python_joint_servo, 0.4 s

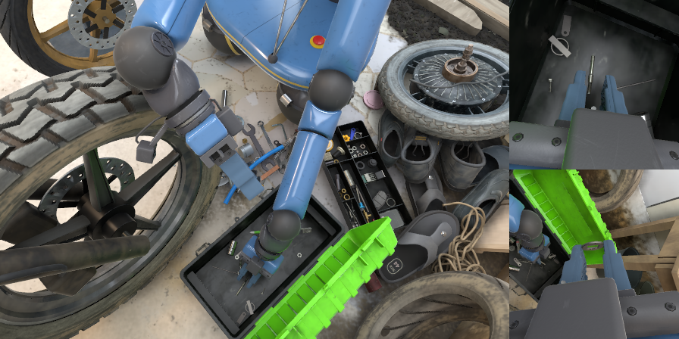R joints -40 71 32 45 -73 -127, 567 397 493, -12 80 -59, 30 60 74, 24. L joints 30 26 45 17 -38 -27, 628 484 54, 57 12 -81, 22 -98 0, 22. Torso joints 15. Camera 689 510 949, -29 -26 -92, -75 66 6
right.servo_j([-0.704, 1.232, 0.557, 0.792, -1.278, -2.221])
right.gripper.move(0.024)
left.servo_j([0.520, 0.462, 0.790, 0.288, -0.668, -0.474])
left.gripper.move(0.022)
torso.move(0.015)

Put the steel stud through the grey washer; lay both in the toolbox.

right.gripper.move(0.000)
left.servo_j([0.511, 0.512, 0.648, 0.281, -0.565, -0.452])
left.gripper.move(0.016)
